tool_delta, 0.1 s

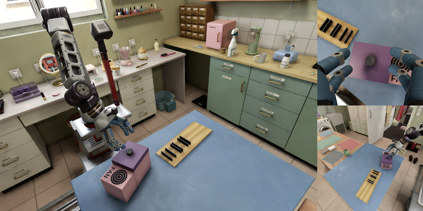R -189 511 533, 56 82 -16, -28 0 -96, 70, tips 18 -43 146, 18 43 146, -18 43 147, -18 -43 146. Base. Camera 725, -5 56 83, 100 9 0

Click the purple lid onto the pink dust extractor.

R501500470500500500501t500500500i500500500m500500500r500500500 B500500500
